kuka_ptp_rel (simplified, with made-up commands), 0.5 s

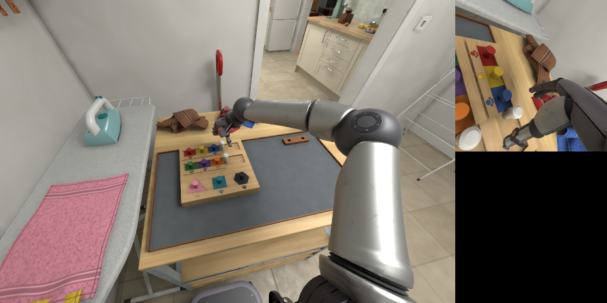R joints 121 34 46 83 -68 -34 13, 617 -104 953, 0 0 -100, 89 45 0, 80, tips 12 -7 104, 20 85 105, 5 86 106, -8 34 55. Torso joints 729. Base. Head -12 47. Camera 130 -19 1402, 67 -15 -73, -21 -98 0

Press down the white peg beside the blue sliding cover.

PTP_REL {A1 20.17, A2 15.18, A3 -6.73, A4 15.36, A5 -4.97, A6 -10.18, A7 9.06}
GRIP(79.3)
SET_torso({t1 -0.8})
